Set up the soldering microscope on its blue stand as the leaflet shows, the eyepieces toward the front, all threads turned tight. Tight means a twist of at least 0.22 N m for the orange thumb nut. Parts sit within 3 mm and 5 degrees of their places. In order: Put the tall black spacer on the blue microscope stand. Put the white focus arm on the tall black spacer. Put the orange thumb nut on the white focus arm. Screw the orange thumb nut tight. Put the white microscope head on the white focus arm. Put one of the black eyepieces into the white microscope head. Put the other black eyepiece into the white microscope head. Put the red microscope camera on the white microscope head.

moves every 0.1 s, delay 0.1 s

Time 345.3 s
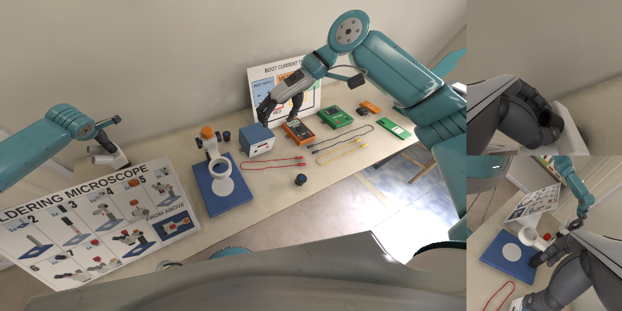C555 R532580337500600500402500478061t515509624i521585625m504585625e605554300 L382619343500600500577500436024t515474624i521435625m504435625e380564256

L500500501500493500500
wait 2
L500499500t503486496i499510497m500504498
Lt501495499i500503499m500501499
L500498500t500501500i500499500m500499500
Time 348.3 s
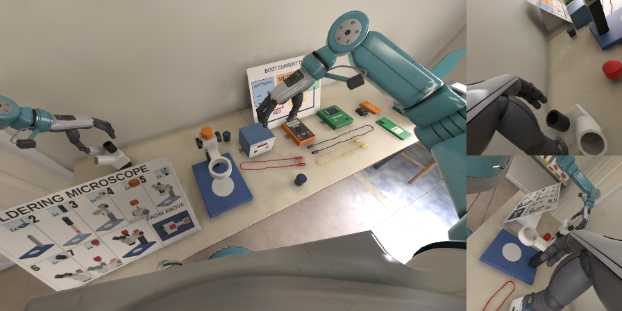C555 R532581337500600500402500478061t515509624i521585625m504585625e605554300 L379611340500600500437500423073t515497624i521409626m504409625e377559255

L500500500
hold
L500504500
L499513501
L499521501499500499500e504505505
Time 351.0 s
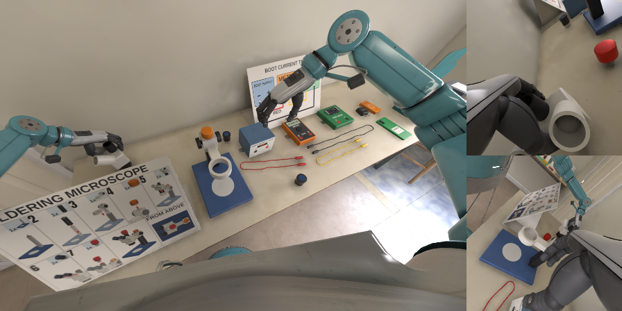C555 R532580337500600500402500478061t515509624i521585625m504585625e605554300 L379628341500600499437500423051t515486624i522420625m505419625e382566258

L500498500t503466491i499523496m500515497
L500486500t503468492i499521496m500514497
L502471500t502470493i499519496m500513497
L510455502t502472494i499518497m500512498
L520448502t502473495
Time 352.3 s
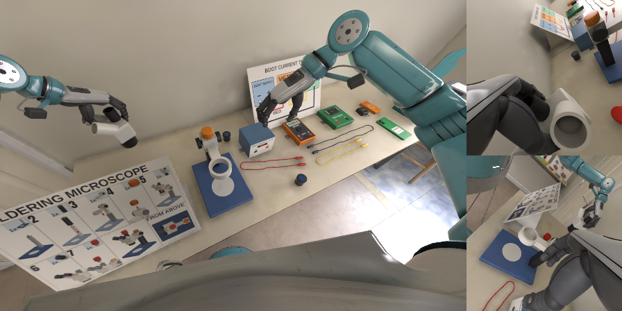C555 R532580337500600500402500478061t515509624i521585625m504585625e605554300 L406588344500600500437500423052t515487625i521420626m504420626e377552258

L542462501500498500500e508487516
L544464499500496500500
L546467496500491500500
L548470494500485499500
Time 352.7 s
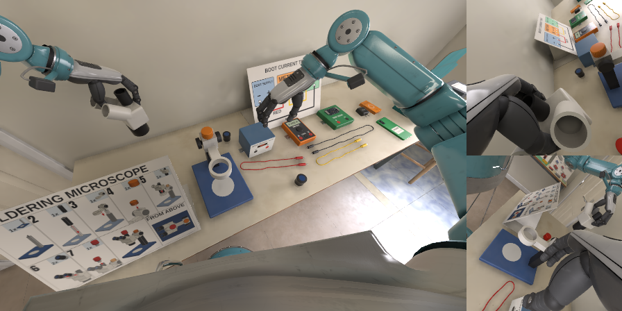C555 R532580337500600500402500478061t515509624i521585625m504585625e605554300 L423574344500600500439500421052t515487624i521420626m504420625e380547265

L549475490500480499500
L550480486500478499500
L551486482500477500500
L551492480500477500500
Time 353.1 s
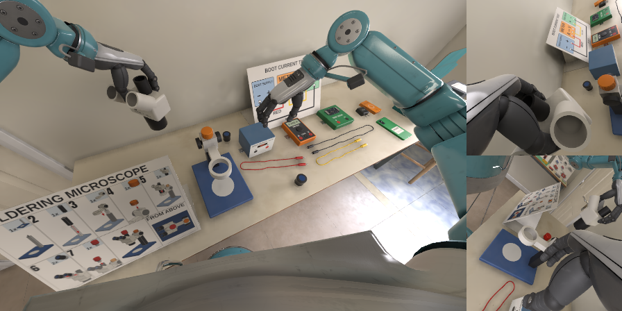C555 R532581337500600500402500478061t515509624i521585625m504585625e605554300 L443564341500600500461500408052t515487624i521420626m504420625e385543272

L549499477499476499500
L547505474499476499500t501471494
L546509471500476499500e537488526
L546511471500476500500e541476525
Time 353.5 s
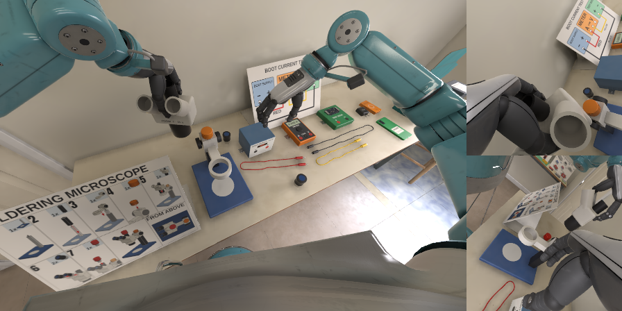C555 R532581337500600500402500478061t515509624i521585625m504585625e605554300 L464564331500600499494499400052t515487624i521420626m504420625e397540283

L545513471500477500500e548469523
L543516472499478500500e551467519
L536520477500481499500e547473513
L527523482500484499500e540481508
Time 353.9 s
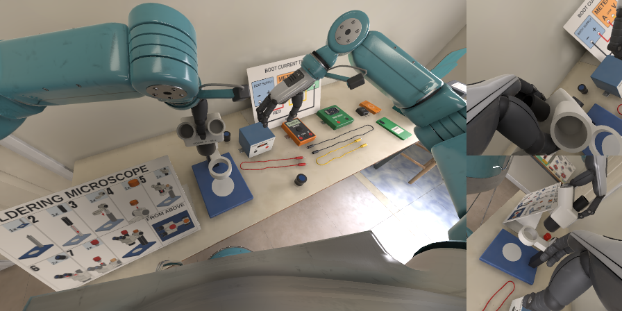C555 R532581337500600500402500478061t515509624i521585625m504585625e605554300 L482571320500600500526500403052t515487625i521420626m504420625e416530292

L515522490500490499500e526489504
L505518496499495500500e514491501
L500509500499498500500e505496500
Le500499500
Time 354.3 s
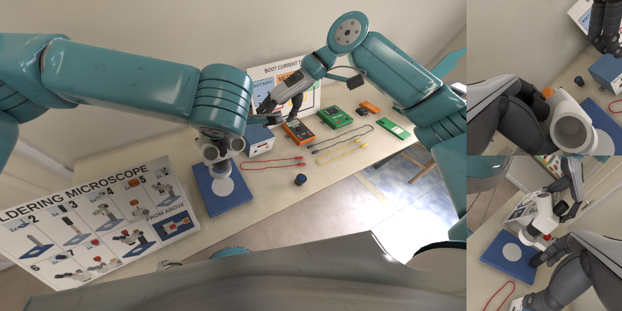C555 R532581337500600500402500478061t515509624i521585625m504585625e605554300 L490581315500600500541500409052t515487625i521420626m504420625e428524295

hold
hold
hold
hold
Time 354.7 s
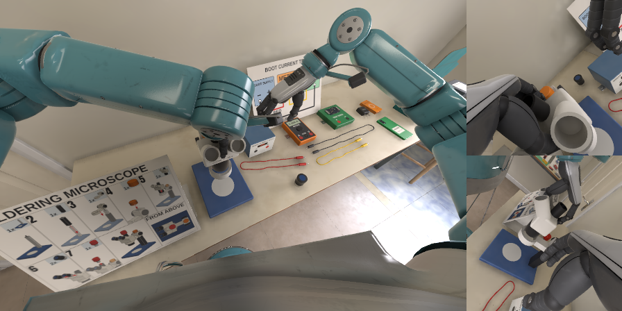C555 R533580337500600500402500479061t515509624i521585625m504585625e605554300 L490581315500600500542499409052t515487625i521420626m504420625e428523294

L499500500
L498503501501499499500
L498504501
L499502500
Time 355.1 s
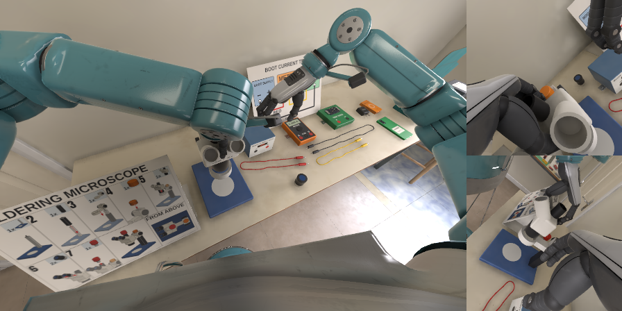C555 R533580337500600500402500478061t515509624i521585625m504585625e605554300 L490582315501600500542500409052t515487625i521420626m504420625e428524295

L500502500
L501502500
L500502500
L500501500
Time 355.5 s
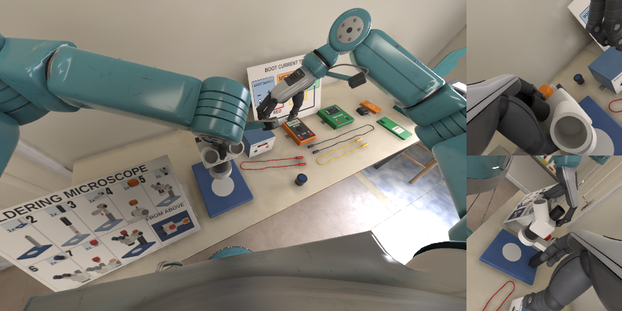C555 R533580337500600500402500478061t515509624i521585625m504585625e605554300 L489583315501600500542500409052t515487625i521420626m504420625e427525295

hold
L500498499
hold
hold
hold
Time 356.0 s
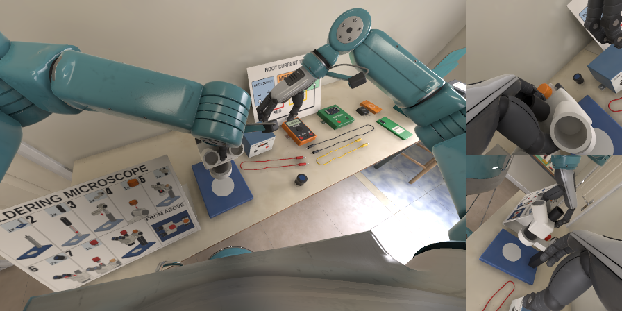C555 R532580337500600500402500478061t515509624i521585625m504585625e605554300 L489585315501600501542500409052t515487625i521420626m504420625e427526295

L500502500
L500511500
L500519500
L500523500
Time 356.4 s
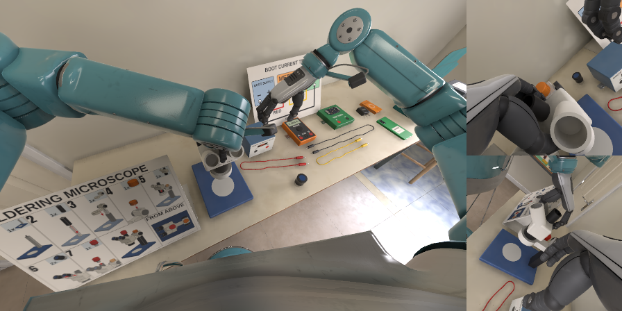C555 R532580337500600500402500478061t515509624i521585625m504585625e605554300 L489588315501600500542500409052t515487625i521420626m504420625e428527295

L501520500
L501515499
L500507499
hold
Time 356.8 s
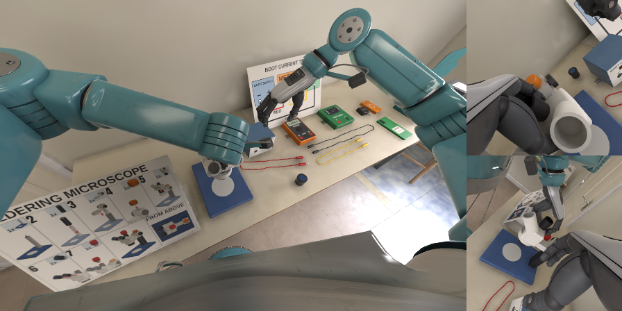C555 R532580337500600500402500478061t515509624i521585625m504585625e605554300 L489597315501600500542500409052t515487625i521420626m504420625e428533296

L500498500
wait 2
R491508508500507500500t501501500i500499500m500499500 L500500500t501478496i499514498m500508498
R482517517500515500500 Lt500493500i500505500m500503500
R475525525500524500500 L500499500t500501500i500499500m500499500
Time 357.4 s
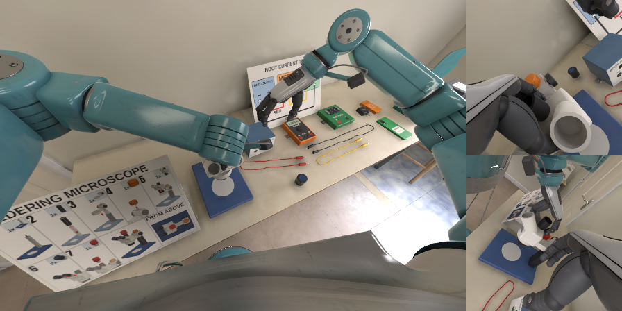C555 R531581338500600500402500482061t515509624i521585625m504585625e604554301 L489597315501600500542500409052t515487624i521420626m504420625e428534296

R471528530500530500500m500499500 L500498500t500501500i500499500m500499500
R469530531501533500500 L500495499t500501500i500498500m500498500
R468530531501533500500 L500492499t500502500i500498500m500498500
R469530530501532500500 L499486500t500506500i500494500m500494500
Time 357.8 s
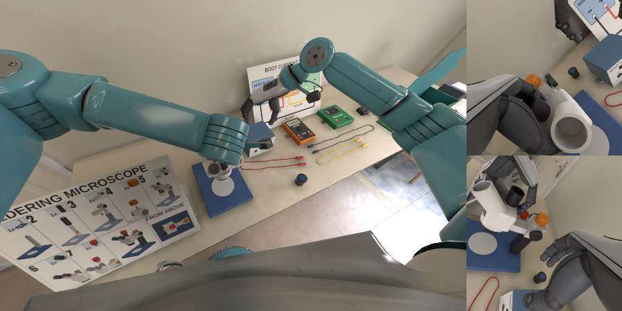C555 R520592349500600499402500521059t515510624i521584625m504584625e598559304 L490596315501600501542500409057t515489625i521418626m504418626e428533296

R469530530501528500500 L499479500t500510500i500490500m500490500e497486498
R469531531501518500500 L500466500t500507500i500492500m500493500e499474496
R468532532501508500500 L498456500500502500500i500497500e495461493
R468534532501503500500 L486458502499507500500e479462489
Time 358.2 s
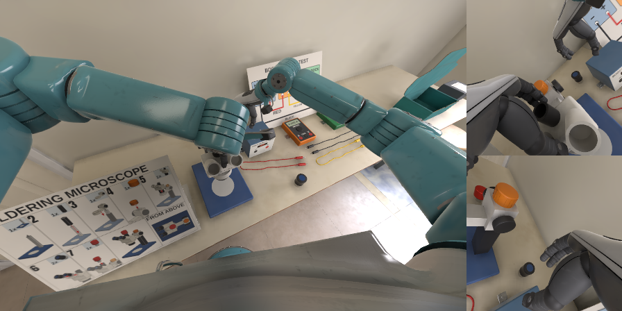C555 R507605362500600499416501555059t515510624i521584625m504584625e585564308 L489588316501600501542500409074t515498625i521409626m504409626e428528295

R469536531 L472466504499513501500
R473535526 L459477507500517501500t500499500
R480536519 L451488507500518501500
R489531511 L448493508500516500500
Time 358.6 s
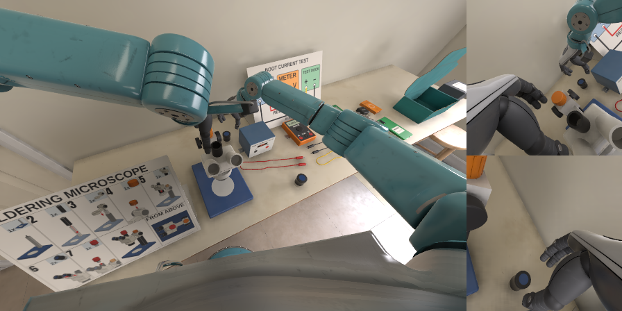C555 R496617373500600499418501557059t515510624i521584625m504584625e565567311 L482574316501600500530500405074t515498625i521409626m504409626e413516288

R496523505 L448495508500513500500
R500512501 L448496508500508501500
R501505500 L449496507
R500501500 L450496507
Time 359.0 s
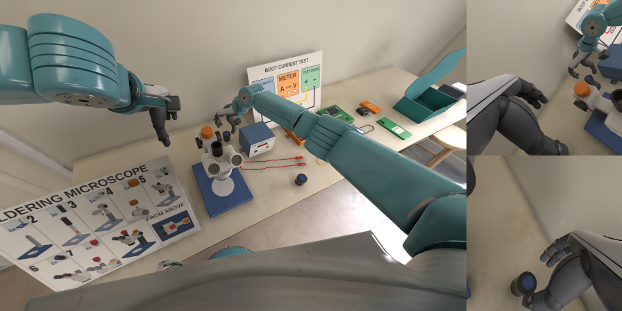C555 R492629377500600500418500557059t515510624i521584625m504584625e557570310 L458571320500600500509500400074t515497625i521409626m504409626e389520274

L454497507
L462497506
L471498505
L484499503500500500500
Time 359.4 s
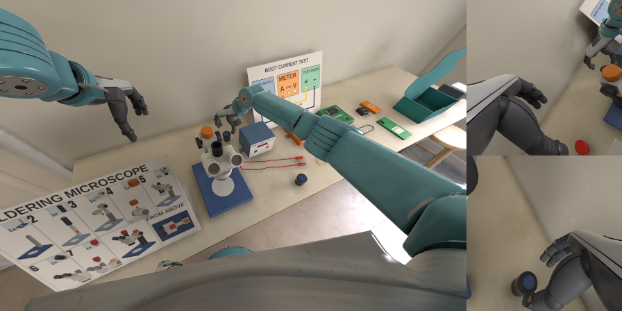C555 R492629377500600500418500557059t515510624i521584625m504584625e557570310 L439569323500600500508500400074t515497625i521409626m504409626e378524260

hold
hold
hold
hold
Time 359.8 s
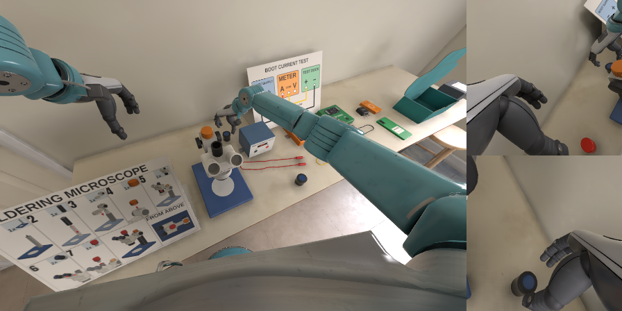C555 R492629377500600500418500557059t515510624i521584625m504584625e557570310 L435569323500600500508500400074t515497625i521409626m504409626e376525257

R500509500t500503500i500497500m500497500
R500519500t500505500i500495500m500495500
R500524499i500495500m500495500
R500523500t500504500i500495500m500495500
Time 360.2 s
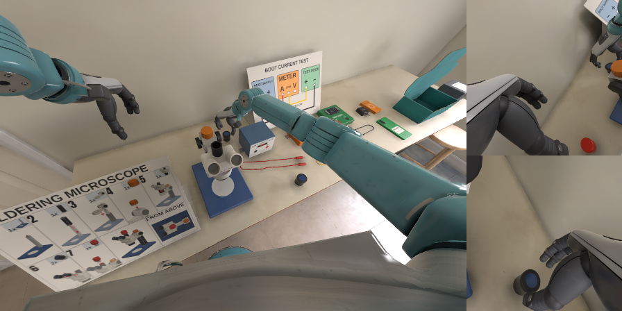C555 R492631377500600500418500557057t515511624i521583625m504582625e555571309 L435569323500600500508500400074t515497625i521409626m504409626e376525257

R500520500t500504500i500495500m500495500
R500515500t500504500i500495500m500495500e488500497
R500508500t500504500i500495500m500495500e492498498
Rt500504500i500495500m500495500
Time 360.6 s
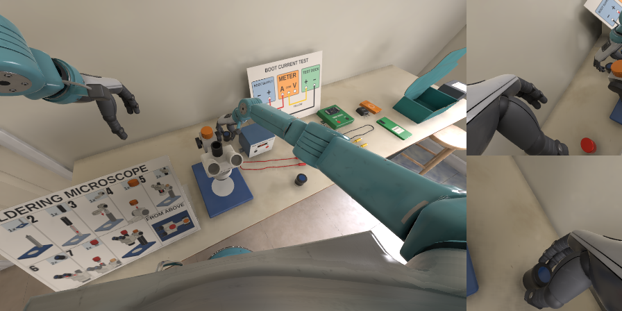C555 R492641377500600499418500557044t516516624i521576625m504575625e550573308 L435569323500600500508500400074t515497625i521409626m504409626e376525257

R500501500t499504500i500495500m500495500 L500500500
Rt499504500i500495500m500495500
Rt500504500i500495500m500495500
Rt500500499i500499500m500498500
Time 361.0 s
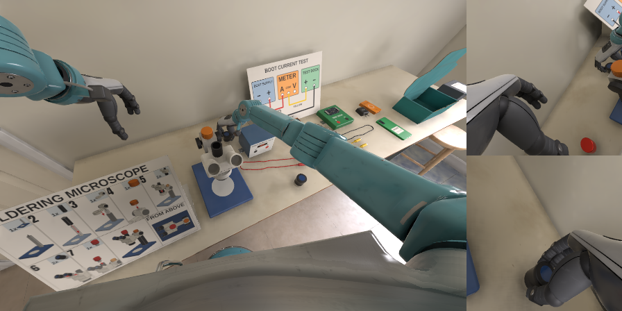C555 R492642377500600500418500557034t515521625i521570626m504569626e549573307 L435570324500600500508500400074t515497625i521409626m504409626e376525257

Rt501508499i500496499m500498499
Rt501516496i499491497m500496498
Rt502523494i499487496m500494497
Rt502521495
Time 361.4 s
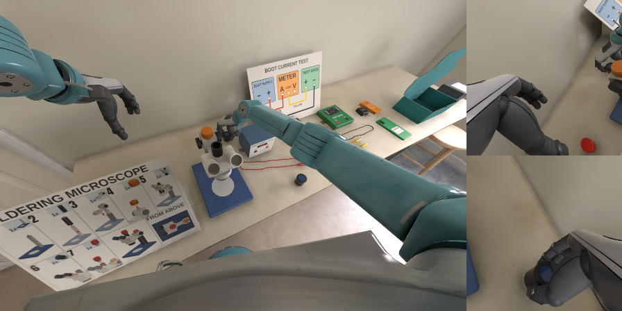C555 R492642377500600500418500557032t515522624i521568625m504568625e549573307 L435569324500600500508500400074t515497625i521409626m504409626e376525257

Ri500486497m500492498
Rt501520495i500486496
hold
R500493500500498500500
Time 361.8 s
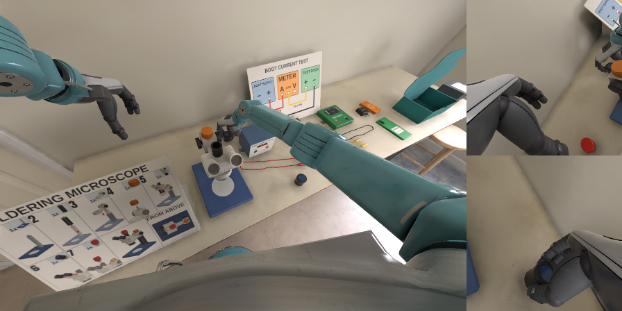C555 R492642377500600500418500557030t515523624i522568625m503567625e549573308 L435569324500600500508500400074t515497625i521409626m504409626e376525257

R500481500500496499500
R501468498500490497500
R502459494499482495500
R503455490498476493500
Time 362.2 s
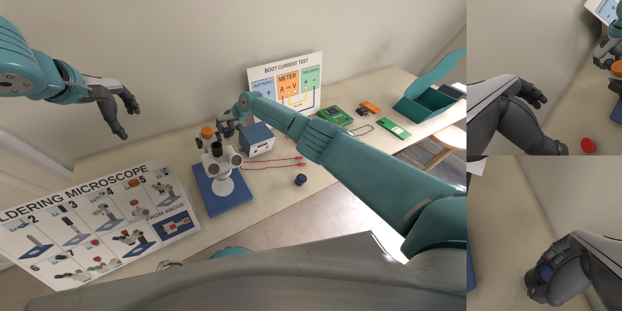C555 R492633377503600500412503548030t515523624i522568625m503567625e552571309 L435569324500600500508500400074t515497625i521409626m504409626e376525257

R505454486499472492500
R506456484500471491500
R507457483500470491500
R506458483501470491500
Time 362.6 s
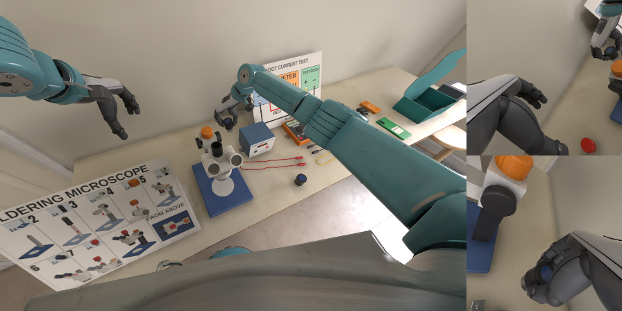C555 R495615371514599504402514511030t515523624i522568625m503567625e555562313 L435569324500600500508500400074t515497625i521409626m504409626e376525257

R506459483502470491500
R507459483503471491500e502475506
R508457482504471492500e505474506
R508457482504471493500
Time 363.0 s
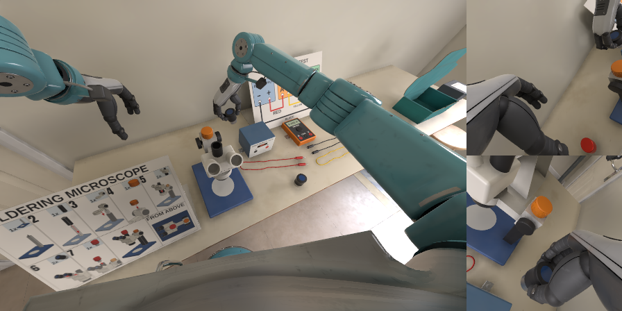C555 R498598365523596516408526472030t515523624i522568625m503567625e555553316 L435570324500600500508500400074t515497625i521409626m504409626e376525257

R508458482504473494500
R507462484504478495500
R506469487503486497500
R504479491501492498500
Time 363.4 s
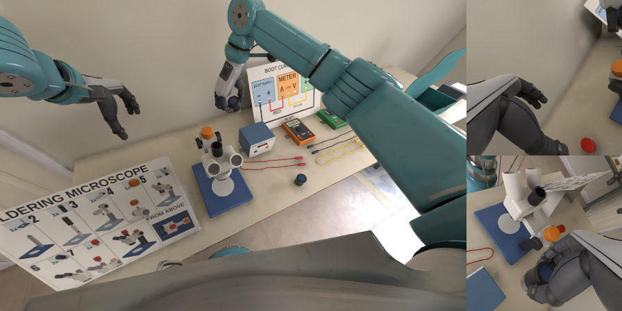C555 R501581358522593530425536444030t515523624i522568625m503567625e559545317 L435570324500600500508500400074t515497625i521409626m504409626e376525258

hold
hold
hold
R500500500
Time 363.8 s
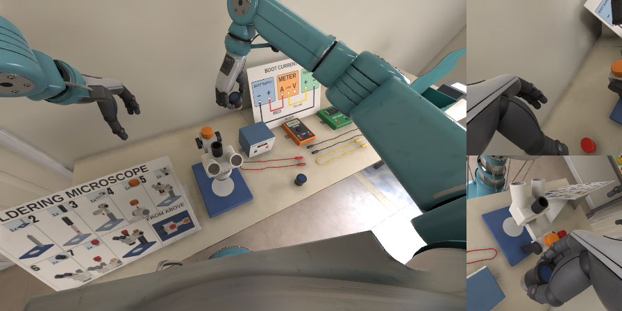C555 R502577357522592532428537441030t515523624i522568625m503567625e560542317 L435570324500600500508500400074t515497625i521409626m504409626e376525257

B500500499
B499504490
B496511473
B494518456
B493523444
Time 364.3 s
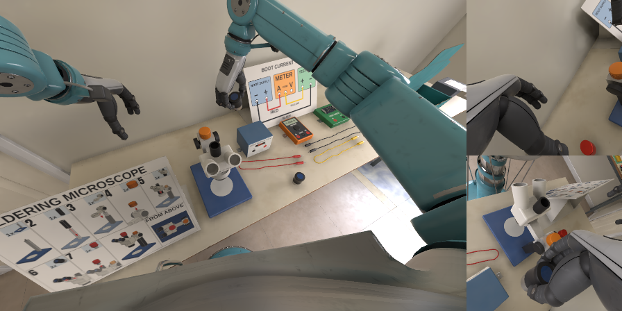C555 R502578357522592531428537441030t515523624i522568625m503567625e559542317 L435570324500600500508500400074t515497625i521409626m504409626e376525257

B493525440
B493523443
B494519454
B496512470
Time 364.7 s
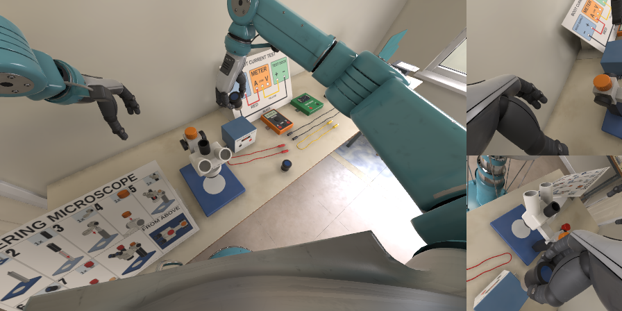C555 R502577357522592531428537441030t515523624i522568625m503567625e560542317 L435570324500600500508500400074t515497625i521409626m504409626e376525258

hold
hold
hold
hold
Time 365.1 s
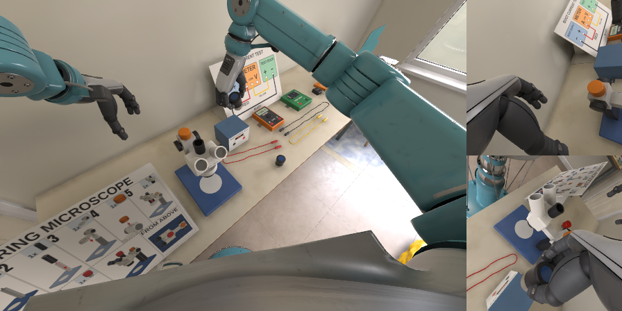C555 R502577357522592531428537441030t515523624i522568625m503567625e559542317 L435570324500600500508500400074t515497625i521409626m504409626e376525258

hold
hold
hold
R498496487501494499500
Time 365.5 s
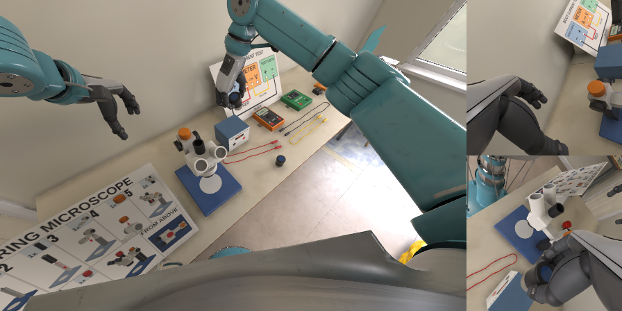C555 R502577357522592531428537441030t515523624i522568625m503567625e559542317 L435570324500600500508500400074t515497625i521409626m504409626e376525257

R496491472503488498500
R494487459505481498500
R493485453507476497500e511493500
R492485449508472497500e510486500
